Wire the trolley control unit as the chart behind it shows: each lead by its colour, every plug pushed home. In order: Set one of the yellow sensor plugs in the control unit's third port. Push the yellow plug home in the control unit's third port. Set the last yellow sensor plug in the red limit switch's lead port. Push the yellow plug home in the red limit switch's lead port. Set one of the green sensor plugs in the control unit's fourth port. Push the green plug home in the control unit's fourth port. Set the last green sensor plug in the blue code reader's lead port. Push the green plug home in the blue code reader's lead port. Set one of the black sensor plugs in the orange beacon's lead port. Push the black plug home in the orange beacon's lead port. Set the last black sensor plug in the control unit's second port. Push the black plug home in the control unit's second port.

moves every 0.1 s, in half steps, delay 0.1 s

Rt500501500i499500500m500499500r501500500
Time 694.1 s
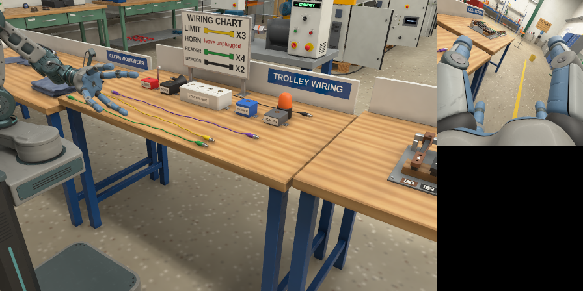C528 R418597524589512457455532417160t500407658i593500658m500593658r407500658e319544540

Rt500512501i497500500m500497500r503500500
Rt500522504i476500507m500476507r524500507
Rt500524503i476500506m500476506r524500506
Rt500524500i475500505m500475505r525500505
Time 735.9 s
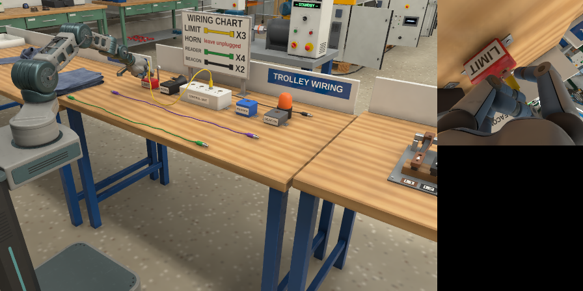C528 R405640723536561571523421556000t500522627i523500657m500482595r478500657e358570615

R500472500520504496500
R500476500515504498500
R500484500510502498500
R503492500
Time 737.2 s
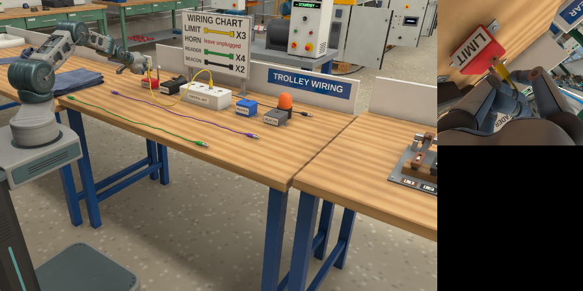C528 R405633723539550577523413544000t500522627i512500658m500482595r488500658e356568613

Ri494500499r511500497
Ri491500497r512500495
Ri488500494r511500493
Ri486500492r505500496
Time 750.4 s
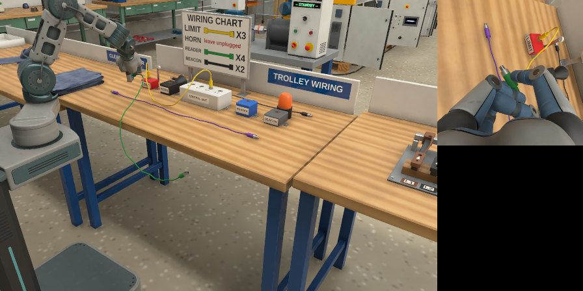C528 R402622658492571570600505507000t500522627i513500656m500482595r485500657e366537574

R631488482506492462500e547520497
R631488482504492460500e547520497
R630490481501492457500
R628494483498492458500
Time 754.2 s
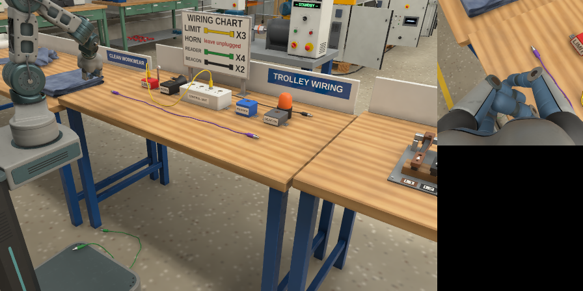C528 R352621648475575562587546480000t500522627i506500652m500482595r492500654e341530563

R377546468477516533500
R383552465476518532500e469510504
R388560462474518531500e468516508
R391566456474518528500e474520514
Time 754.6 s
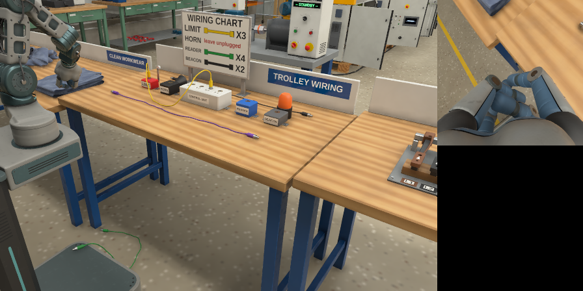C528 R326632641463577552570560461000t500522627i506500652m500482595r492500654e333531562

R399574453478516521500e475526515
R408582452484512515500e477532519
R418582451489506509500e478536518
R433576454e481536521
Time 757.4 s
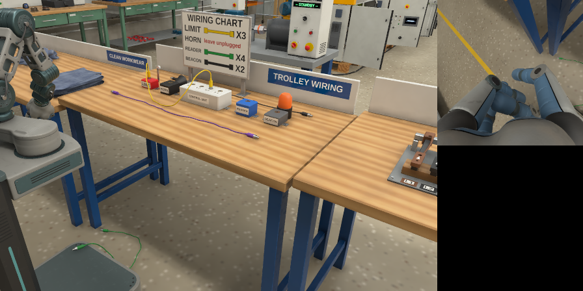C528 R295669624457579544555562444000t500522627i518500658m500482595r483500657e325552570

R500554500e502552504
R500560500e505554510
R503556500e502552507
R501548499e501548501
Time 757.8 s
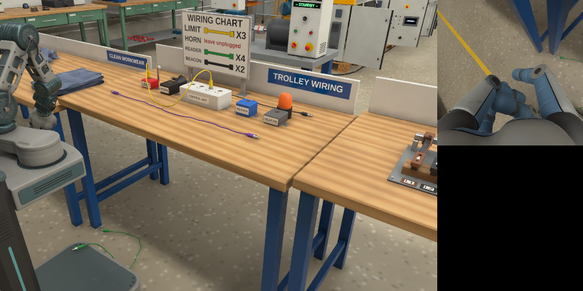C528 R295682624457579544555562444000t500522627i518500658m500482595r483500657e326563571

R500544500e499544499
R500544500e499544499
R500544500e499544499
R500544500e499544499
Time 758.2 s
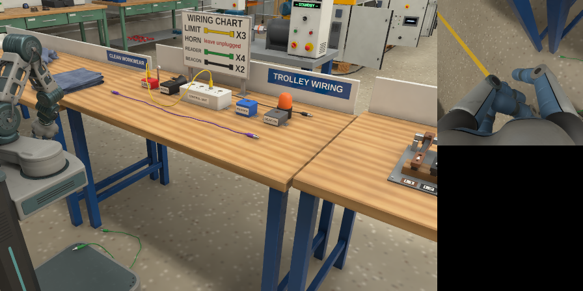C528 R295691624457579544555562444000t500522627i518500658m500482595r483500657e326574571

R500544500e499544499
R500546500e499546499
R501546499e500546500
R501548499e500546500
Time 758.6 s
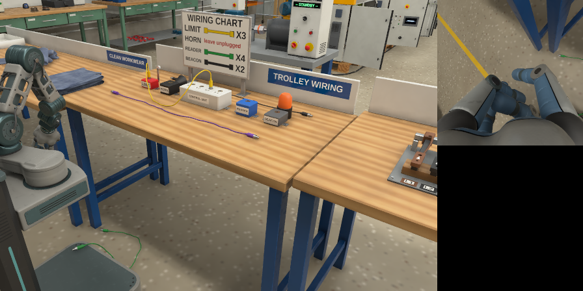C528 R295701624457579544555562444000t500522627i518500658m500482595r483500657e326583571

R500548500e499546501
R500544500e499544499
R500544500e499544499
R500546500e500546500
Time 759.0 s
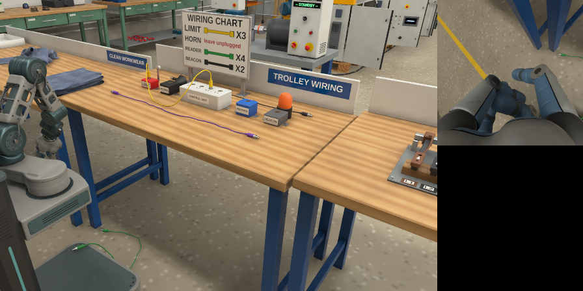C528 R295711624457579544555562444000t500522627i518500658m500482595r483500657e326593571

R500548500e499548501
R500548500e500546500
R500544500e499544499
R500542500e499542499
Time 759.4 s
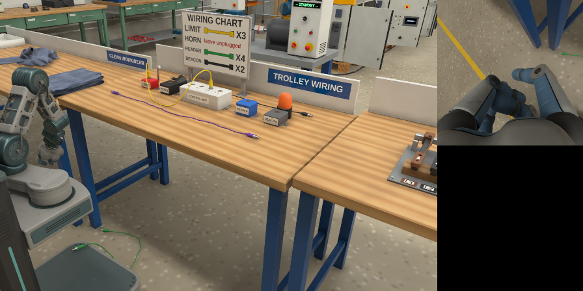C528 R295722624457579544555562444000t500522627i518500658m500482595r483500657e326604571

R500544500e499544499
R500546500e499546499
R500548500e500546500
R501544499e500544500
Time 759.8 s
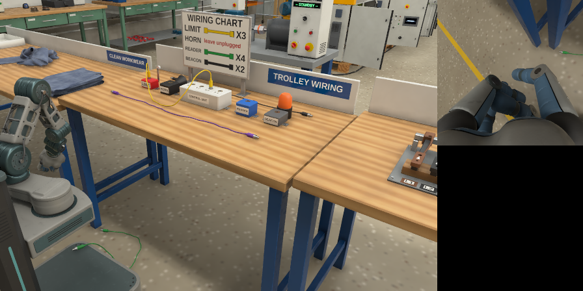C528 R295731624457579544555562444000t500522627i518500658m500482595r483500657e326613571

R501544499e500544500
R500546500e500546500
R500546500e499546499
R500546500e499546499
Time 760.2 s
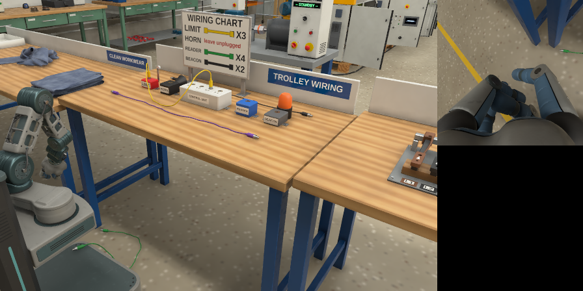C528 R295741624457579544555562444000t500522627i518500658m500482595r483500657e326623571

R500546500e500546500
R500544500e500544500
R501542501e500542500
R500540500e499542499
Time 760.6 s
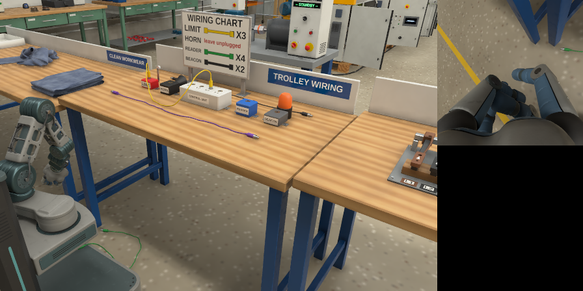C528 R295750624457579544555562444000t500522627i518500658m500482595r483500657e326633571

R500538500e497538494
R500532500e495534490
R500524500e497526494
R500518500e500516500
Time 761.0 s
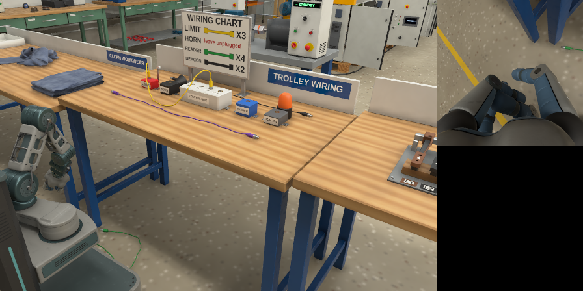C528 R295758624457579544555562444000t500522627i518500658m500482595r483500657e325641570

R500512500e501512501
hold
hold
hold
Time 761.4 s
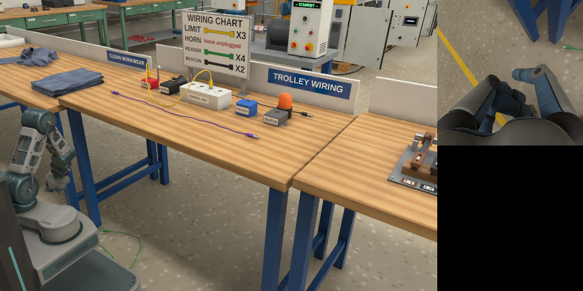C528 R295760624457579544555562444000t500522627i518500658m500482595r483500657e325644570

R501504501
R501512501e500512500
R500524500e499524499
R499536499e499536499
R500546500e501544501
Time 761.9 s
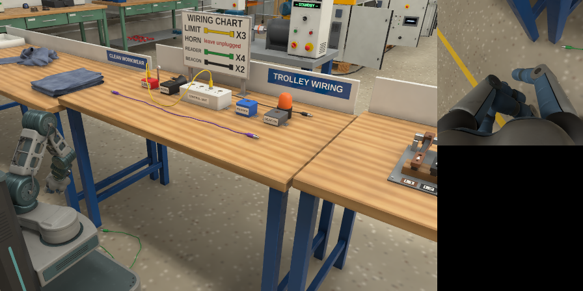C528 R295763624457579544555562444000t500522627i518500658m500482595r483500657e325646570

R501556499e503552508
R500556500e503554508
R500552500e502550504
R500546500e499546499
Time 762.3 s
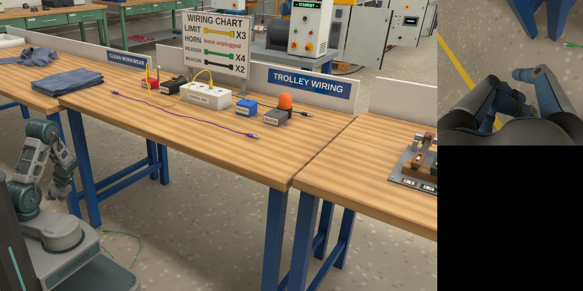C528 R295774624457579544555562444000t500522627i518500658m500482595r483500657e326657571

R500546500e500546500
R500542500e499542499
R500544500e500544500
R501544499e499544499
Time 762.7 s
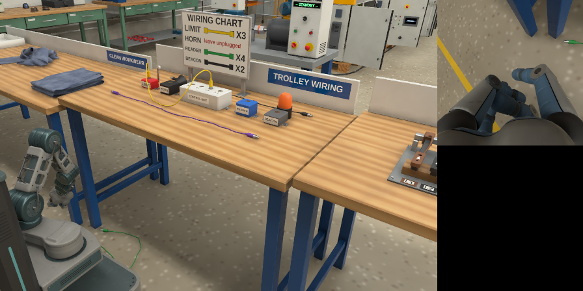C528 R295784624457579544555562444000t500522627i518500658m500482595r483500657e326667571

R500544500e499544499
R500546500e499546499
R500548500e500548500
R500546500e500546500
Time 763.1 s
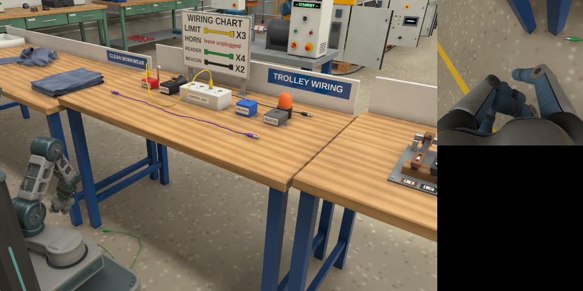C528 R295793624457579544555562444000t500522627i518500658m500482595r483500657e326677571

R500540500e498540496
R500530500e495532490
R500516500e496518493
Re498506496
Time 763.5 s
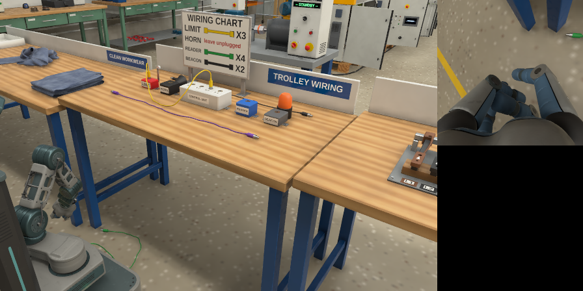C528 R295802624457579544555562444000t500522627i518500658m500482595r483500657e325685570

hold
hold
R514510505
R532520513500498500500
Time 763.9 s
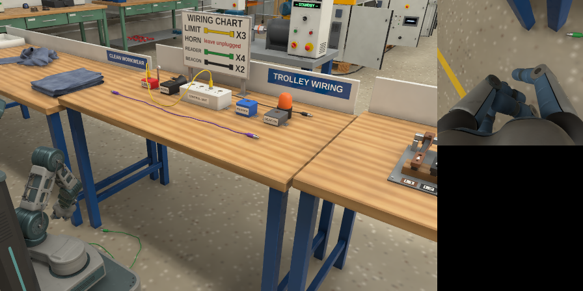C528 R295802624457579544555562444000t500522627i518500658m500482595r483500657e325686570

R552536526500492500500
R568548536500484500500
R575556545500480500500
R575558551499478499500
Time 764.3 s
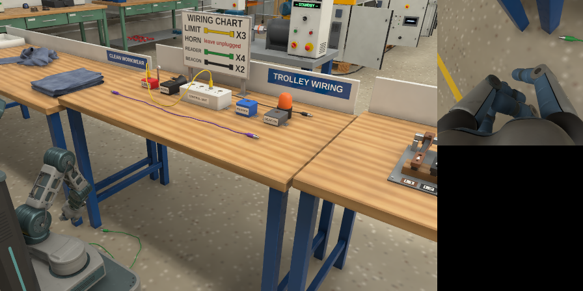C528 R305809629454579541559561447000t500522627i518500658m500482595r482500657e335693578

R574562555499476499500
R571564558500476500500
R567564560500476500500
R563566561500478500500e550584549
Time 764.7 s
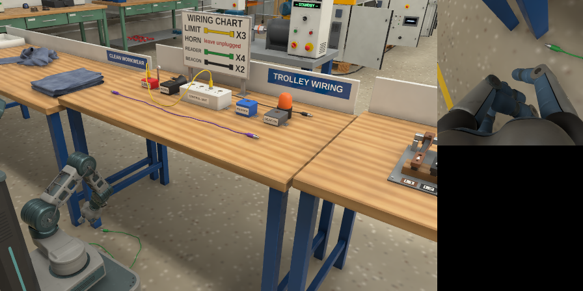C528 R321822640448579532567561458000t500522627i518500658m500482595r482500657e351707593

R560568561501478499500e546594548
R556570563501476499500
R553574566501476499500
R546578565501478499500
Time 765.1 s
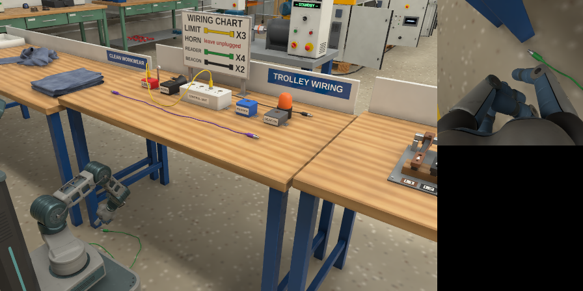C528 R333837653444580522574561471000t500522627i518500658m500482595r482500657e361726604

R536574555501486499500
R524564544501494499500
R515548531
R508532521503500500500
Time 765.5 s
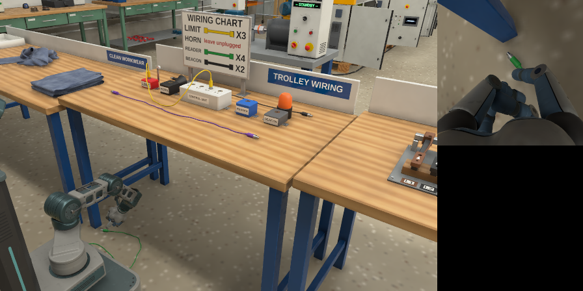C528 R341853664442580514577560480000t500522627i518500658m500482595r482500657e369748613

R503516511
hold
hold
hold
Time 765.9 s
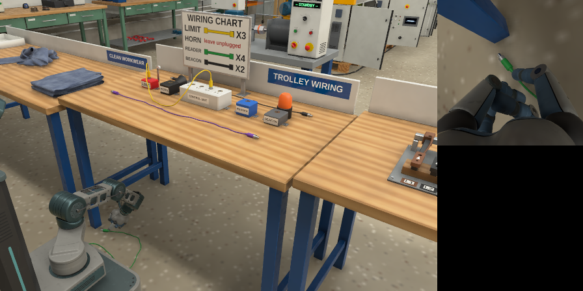C528 R342857667442580515577560480000t500522627i518500658m500482595r482500657e371754613

R485502505
R469508510
R455520513500498500500
R454530512
